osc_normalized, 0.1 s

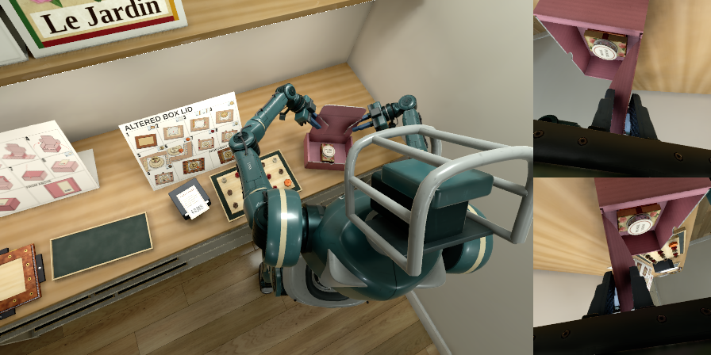R 563 -141 161, -11 78 -62, -99 -13 2, 22. L 564 14 158, -13 -76 -63, 99 -15 -2, 22. Base. Camera -94 296 1063, 40 -7 -91, 3 -100 9

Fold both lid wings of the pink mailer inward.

[0.011, -0.005, 0.000, 0.000, -0.002, -0.056, 0.88, 0.013, 0.001, -0.001, 0.002, -0.001, 0.056, 0.74, 0.000, 0.000, 0.000]
